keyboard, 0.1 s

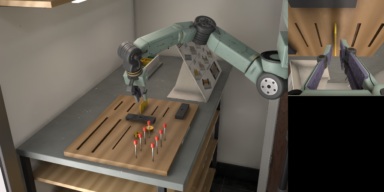R -30 602 1299, 14 91 40, -94 0 34, 18. Base. Camera 690, -1 42 91, 100 3 0

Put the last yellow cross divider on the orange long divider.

> f6 s1 x7
